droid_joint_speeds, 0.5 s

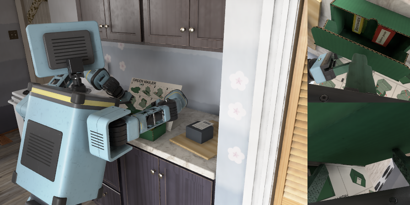R joints 110 11 -100 40 -30 80 -33, 604 -14 107, -30 75 -60, -67 28 69, 103. L joints 139 22 -102 122 -107 69 111, 460 3 195, 56 -21 -80, 0 97 -25, 0. Torso joints 445. Base. Camera -639 -954 765, 76 55 -35, 58 -81 -3

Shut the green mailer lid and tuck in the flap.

[0.02, 0.15, -0.01, 0.33, -0.07, -0.26, 0.01, 0.06, -0.09, -0.04, -0.09, 0.10, -0.27, 0.04, 0.21, 1.00, 0.000, 0.000, 0.000, 0.000]
